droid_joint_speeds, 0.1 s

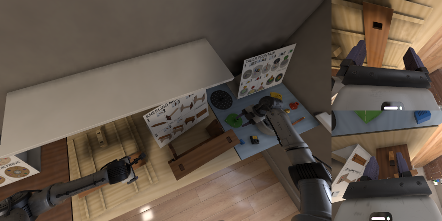R joints 16 48 -17 73 -109 91 65, 439 -477 161, -13 36 -93, -93 -37 -2, 45. L joints 17 49 -74 129 27 -83 8, 234 179 145, 6 -5 -100, -93 -37 -3, 94. Torso joints 603. Base. Head -5 66. Camera 219 -5 889, 41 -3 -91, -9 -100 0

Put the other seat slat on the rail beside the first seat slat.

[0.00, -0.01, 0.00, -0.01, -0.01, -0.01, -0.01, 0.52, 0.02, 0.55, -0.15, -0.21, 0.19, 0.67, -0.21, 0.00, 0.005, 0.000, 0.000, 0.00, 0.00, 0.00]
